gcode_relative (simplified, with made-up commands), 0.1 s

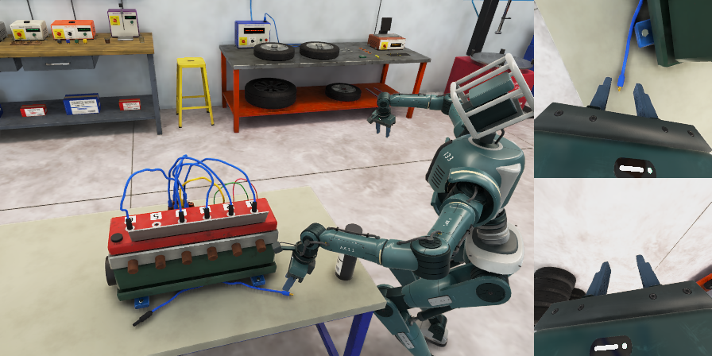R 421 -559 131, -11 -32 -94, 94 -34 0, 46. L 457 533 61, 27 7 -96, 25 -97 0, 40. Base. Camera 187 1284 954, 36 -76 -54, -89 -46 5

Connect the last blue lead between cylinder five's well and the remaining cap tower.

T2 G91 G1 X0.2 Y-0.2 Z-8.1 A0.0 B-0.1 C0.8 S26.8
